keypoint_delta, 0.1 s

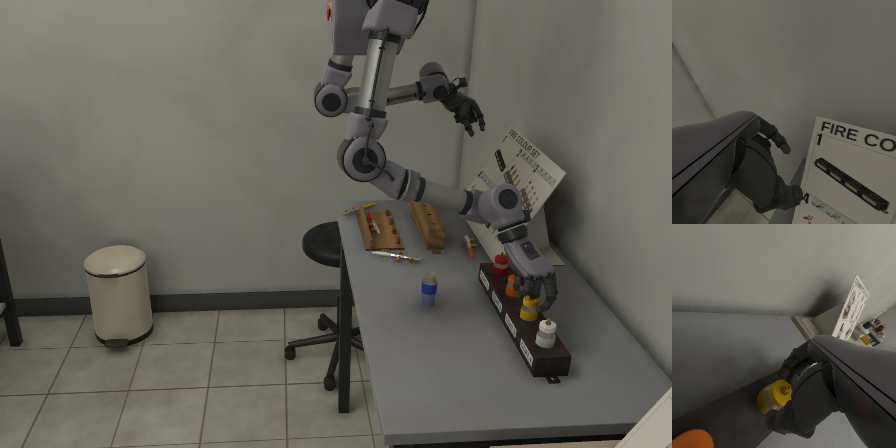R 433 736 1224, -1 100 0, 61 0 -80, 45, tips 15 17 124, 23 76 125, 5 76 125, -11 40 66, -27 38 59. L 438 573 1961, 38 88 -27, -58 0 -81, 28, tips 15 -17 125, 23 -76 126, 5 -43 74, -11 -40 66, -27 -38 59. Base. Camera 826, 1 42 91, 100 -1 0

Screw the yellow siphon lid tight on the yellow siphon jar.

R499499500488500476517500524t500500500i500500500m500500499r500500500l500500500 L500500500503500503498500496t500500500i500500500m500500499r500500500l500500500 B500500500
